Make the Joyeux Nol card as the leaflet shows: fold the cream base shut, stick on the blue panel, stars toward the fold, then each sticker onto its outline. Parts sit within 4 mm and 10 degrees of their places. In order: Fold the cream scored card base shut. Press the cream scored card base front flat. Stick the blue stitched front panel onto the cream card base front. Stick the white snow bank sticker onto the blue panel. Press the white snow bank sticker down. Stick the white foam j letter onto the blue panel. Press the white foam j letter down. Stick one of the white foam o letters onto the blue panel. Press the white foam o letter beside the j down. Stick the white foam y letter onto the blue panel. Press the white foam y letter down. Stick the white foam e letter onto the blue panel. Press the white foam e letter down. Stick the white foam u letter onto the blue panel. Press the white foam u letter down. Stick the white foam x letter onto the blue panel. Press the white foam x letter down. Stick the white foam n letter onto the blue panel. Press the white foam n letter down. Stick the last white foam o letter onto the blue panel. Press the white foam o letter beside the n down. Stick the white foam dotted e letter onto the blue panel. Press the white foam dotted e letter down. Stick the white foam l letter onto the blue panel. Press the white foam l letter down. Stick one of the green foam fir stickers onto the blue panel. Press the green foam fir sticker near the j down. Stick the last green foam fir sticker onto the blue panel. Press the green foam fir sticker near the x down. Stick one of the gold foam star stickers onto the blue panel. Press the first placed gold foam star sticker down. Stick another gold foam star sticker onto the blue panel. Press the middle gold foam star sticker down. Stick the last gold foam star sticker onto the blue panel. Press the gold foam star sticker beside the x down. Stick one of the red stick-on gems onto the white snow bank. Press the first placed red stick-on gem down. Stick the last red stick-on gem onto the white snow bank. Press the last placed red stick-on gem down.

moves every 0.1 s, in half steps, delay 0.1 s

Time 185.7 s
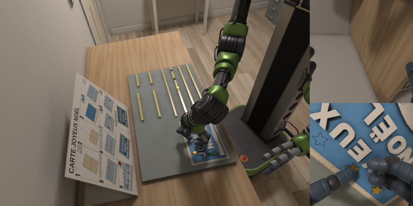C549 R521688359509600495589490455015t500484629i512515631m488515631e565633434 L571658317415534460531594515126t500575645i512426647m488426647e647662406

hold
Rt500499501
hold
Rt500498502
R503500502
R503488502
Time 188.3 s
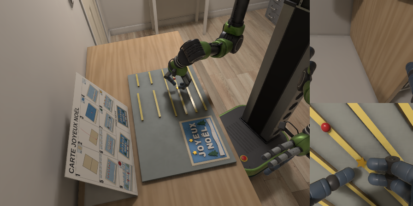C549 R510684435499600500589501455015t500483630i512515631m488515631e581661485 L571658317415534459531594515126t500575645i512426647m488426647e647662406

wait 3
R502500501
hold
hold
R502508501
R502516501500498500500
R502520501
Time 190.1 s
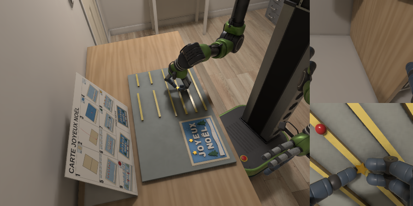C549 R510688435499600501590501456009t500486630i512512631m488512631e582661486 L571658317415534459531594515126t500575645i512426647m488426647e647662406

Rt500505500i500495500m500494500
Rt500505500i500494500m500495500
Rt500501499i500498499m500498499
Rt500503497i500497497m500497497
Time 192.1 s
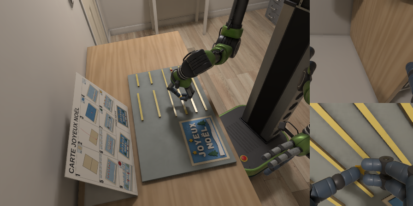C549 R512681410499600500589501455002t500490630i512509631m488509631e574657471 L571658317415534459531594515126t500575645i512426647m488426647e647662406

R514504380
R515506386
R513510396
R511512412
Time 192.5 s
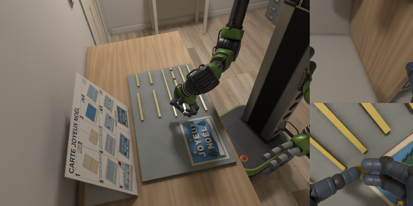C549 R515683389499600501589501454002t500490630i512509631m488509631e569650456 L571658317415534459531594515126t500575645i512426647m488426647e647662406

R509514428
R508514447
R506512465
R503508482
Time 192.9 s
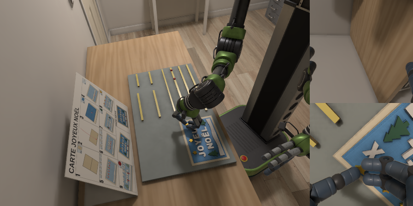C549 R516685376499600501589501454002t500490630i512509631m488509631e568644446 L571658317415534459531594515126t500575645i512426647m488426647e647662406

R502502494
hold
hold
hold
R502504501500496500500
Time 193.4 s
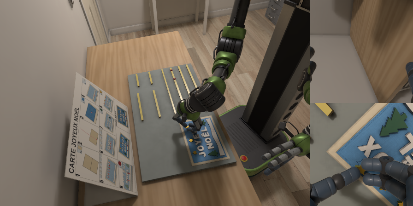C549 R516686374499600501589501454002t500490630i512509631m488509631e567643444 L571658317415534459531594515126t500575645i512426647m488426647e647662406

R500510500500492500500
R502512501500492500500
R500512503
hold
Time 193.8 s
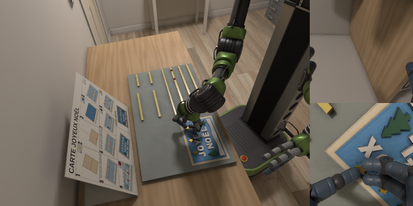C549 R516688374499600501591501458002t500490630i512509631m488509631e568643444 L571658317415534459531594515126t500575645i512426647m488426647e647662406

hold
hold
Rt500503498i500498499m500498499
Rt500501500i500499500m500499500
Rt500499500i500501500m500501500
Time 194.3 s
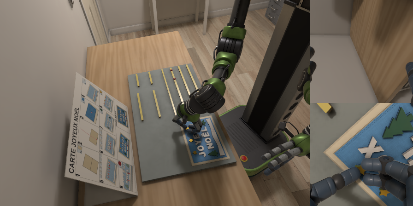C549 R516689374499600501591501458002t500490630i512509631m488509631e568643445 L571658317415534459531594515126t500575645i512426647m488426647e647662406

Rt500497500i500502500m500502500
Rt500496500i500504500m500504500
Rt500494500i500507500m500507500
hold
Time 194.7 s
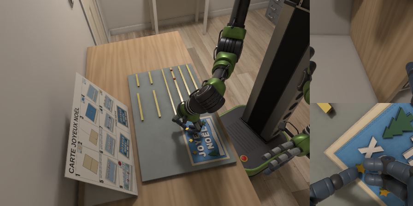C549 R516689374499600501591501458007t500487630i512511631m488511631e568643445 L571658317415534459531594515126t500575645i512426647m488426647e647662406

hold
Ri500501500
hold
Rm500500499
R502494501
R502488501498500499500
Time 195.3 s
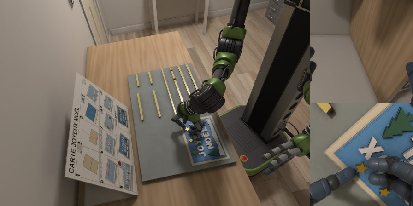C549 R516689374499600501591501458016t500483630i512516631m488516631e568643445 L571658317415534459531594515126t500575645i512426647m488426647e647662406

R512488497494500488500
R519492494490500480500
R518498496491500481500
R510504500
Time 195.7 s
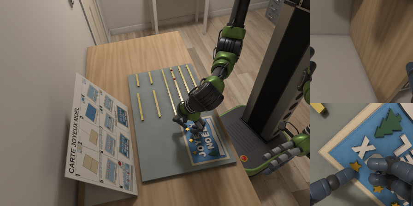C549 R518687373506600497591493458016t500483630i512516631m488516630e567643445 L571658317415534459531594515126t500575645i512426647m488426647e647662406

R504512501
R500516503
R500512503
hold
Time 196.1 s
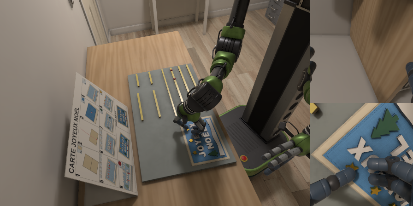C549 R519689373509599496590490458014t500484629i512516631m488516630e566643445 L571658317415534459531594515126t500575645i512426647m488426647e647662406

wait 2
R503496502t500498502
R504484505t500498503
R499472522t500498503
R495462545500498500500t500499501
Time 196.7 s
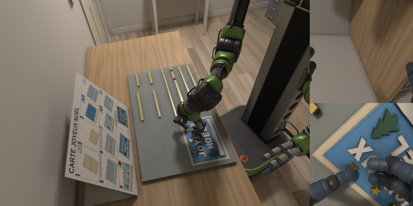C549 R519688373509599496590490458015t500483629i512516631m488516630e567643445 L571658317415534460531594515126t500575645i512426647m488426647e647662406

R489464578499492502500t500500499
R485472604499486504500t500501499
R482480618500476507500
R481486619501468508500
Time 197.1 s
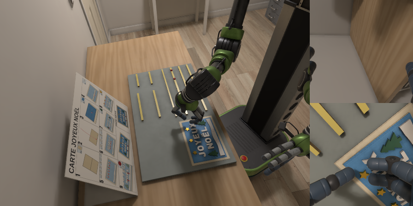C549 R517682384508600495592491462016t500483630i512516631m488516630e568648453 L571658317415534460531594515126t500575645i512426647m488426647e647662406

R484492616503462510500
R484496612503460512500
R485498610503460512500
R484500609502460514500
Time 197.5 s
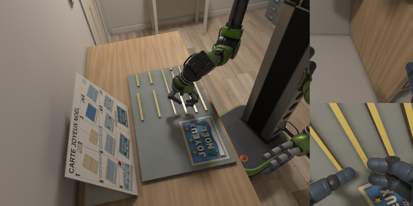C549 R514680404503600498598496482015t500483630i512516631m488516630e573657470 L571658317415534460531594515126t500575645i512426647m488426647e647662406

R483502613502462511500
R483504620502464511500
R482506622501472508500
R482510622501482506500
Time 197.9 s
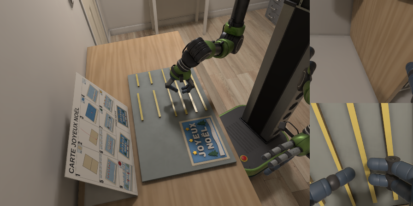C549 R511681424497600499600503506015t500483630i512516631m488516630e582661486 L571658317415534460531594515126t500575645i512426647m488426647e647662406

R484514609
R487516594500496503500
R492514570
R494512550
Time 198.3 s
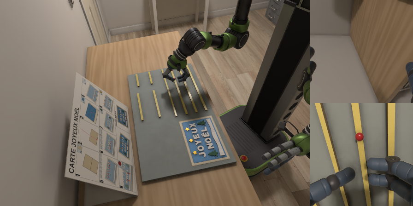C549 R508683444494600498599506515015t500483630i512516631m488516630e591662497 L571658317415534460531594515126t500575645i512426647m488426647e647662406

R496508529
hold
hold
hold
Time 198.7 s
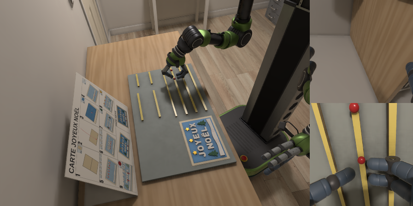C549 R507685450494600499599506515015t500483630i512516631m488516630e594662499 L571658317415534459531594515126t500575645i512426647m488426647e647662406

R502508501
R502516501
R502520501
R502516501
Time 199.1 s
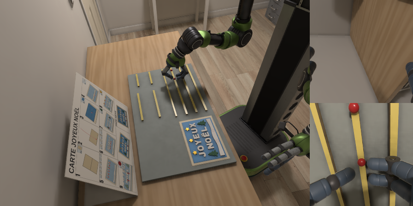C549 R507687450494600499599506515015t500483630i512516631m488516630e595662499 L571658317415534459531594515126t500575645i512426647m488426647e647662406

R502510501
hold
hold
hold
Rt500505499i500495499m500496500
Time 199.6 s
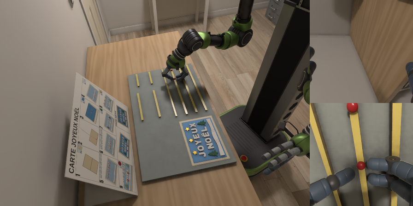C549 R507689450494600499599506515015t500483630i512516631m488516630e596662500 L571658317415534459531594515126t500575645i512426647m488426647e647662406

Rm500495500
Rt500505500i500495500m500495500
R502500501t500505500i500495500m500495500
Rt500504500i500495500m500495500
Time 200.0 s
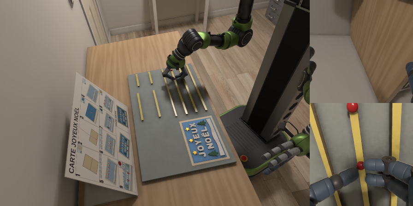C549 R507689450494600499599506515006t500489629i512511631m488511630e596662500 L571658317415534459531594515126t500575645i512426647m488426647e647662406

Rt500505500i500500499m500495500
Rt500499500i500501499m500495500
Rt500501498i500497498m500500499
Rt500502498i500495498m500500499
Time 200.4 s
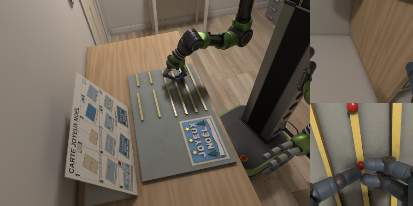C549 R507689450494600499599506515000t500491629i512511631m488506631e596662500 L571658317415534459531594515126t500575645i512426647m488426647e647662406

Rt500502499i500496499m500501499
hold
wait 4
Ri500496498
R502498501
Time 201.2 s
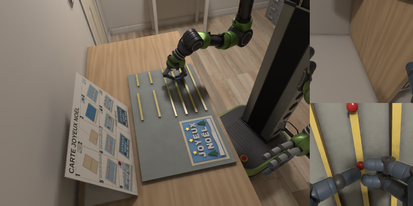C549 R507689450494600499599506515000t500491629i512511631m488506629e596662500 L571658317415534459531594515126t500575645i512426647m488426647e647662406

R502494501
R502488501
R503476495t500503499
R508470489
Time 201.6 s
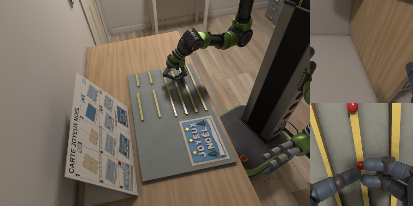C549 R507688450494600499599506515000t500491629i512511631m488506629e595662500 L571658317415534459531594515126t500575645i512426647m488426647e647662406

R516472467
R524478446t500503498
R532484424
R538490412
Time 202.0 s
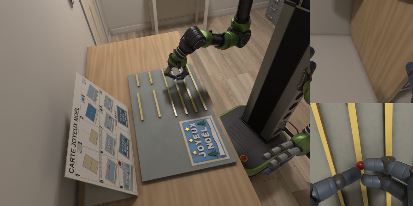C549 R509683445494600499599507515000t500491629i512511631m488506629e593662498 L571658317415534459531594515126t500575645i512426647m488426647e647662406

R541492404i500495498
R542494403500502497500
R544494401
R544496401
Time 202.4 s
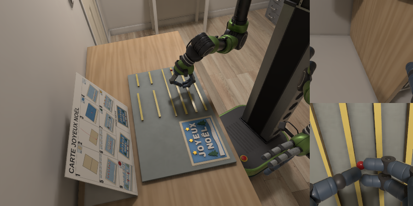C549 R516682429494600499599506515000t500491629i512511632m488506629e588662492 L571658317415534459531594515126t500575645i512426647m488426647e647662406

R544498401
R542498403
R542498403
R542500403
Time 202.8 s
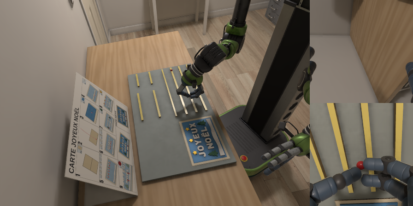C549 R523682411494600499599506514000t500491629i512511632m488506629e583661483 L571658317415534459531594515126t500575645i512426647m488426647e647662406

R542502403
R542502403500502500500
R542502403
R542502403
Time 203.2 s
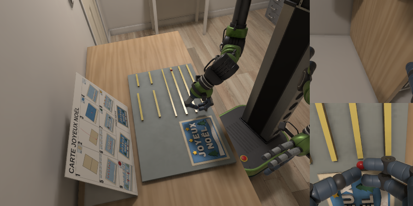C549 R530682393494600500599506514000t500491629i512511632m488506629e581658471 L571658317415534459531594515126t500575645i512426647m488426647e647662406

R542504403
R541506404
R539508410
R536508418
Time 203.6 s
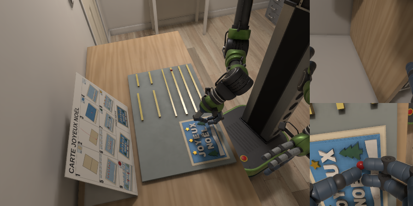C549 R537683375494600500599506513000t500491629i512511632m488506629e580653457 L571658317415534459531594515126t500575645i512426647m488426647e647662406

R531508429
R526508440
R519508457
R514508470
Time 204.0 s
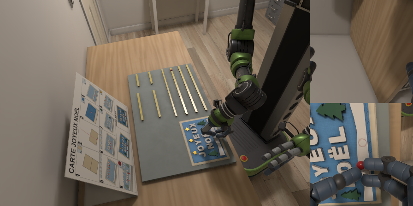C549 R543685361494600500599506513000t500491629i512511632m488506629e581647447 L571658317415534459531594515126t500575645i512426647m488426647e647662406

R509504484
hold
hold
hold
